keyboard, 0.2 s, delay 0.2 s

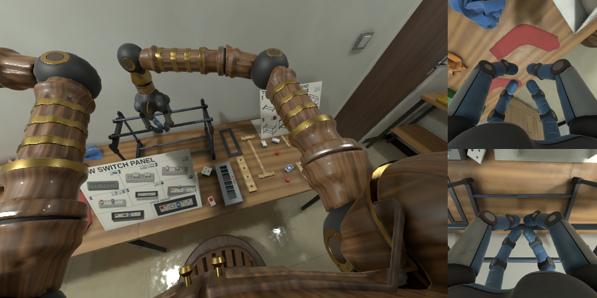R -275 471 499, 1 100 0, -87 0 50, 17, tips 0 -19 178, 18 -2 178, -1 17 178, -18 1 178. L -749 383 237, 0 100 0, 97 0 23, 30, tips 0 25 179, 25 0 179, 0 -25 179, -25 0 179. Base. Head -13 51. Camera 1531, 0 78 62, 100 0 0

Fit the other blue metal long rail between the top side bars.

R> r1 x15 L> x1
